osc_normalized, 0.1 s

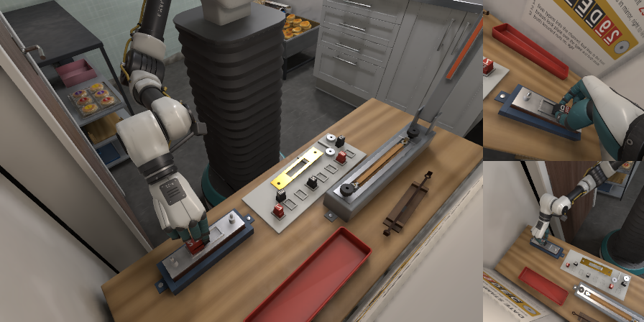R 549 -524 74, 16 -1 -99, 98 -10 16, 5, tips 15 32 124, 16 58 125, 7 45 63, -10 43 56, -22 41 51. Base. Camera 819 -591 551, -56 38 -73, 63 78 -8

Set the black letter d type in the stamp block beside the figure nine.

[0.010, 0.003, -0.005, -0.002, 0.056, 0.000, 1.00, 0.000, 0.000, 0.000, 0.000, 0.000, 0.000, 0.000, 0.000, 0.000, 0.000, 0.000, 0.000, 0.000, 0.000, 0.000, 0.000, 0.000, 0.000]
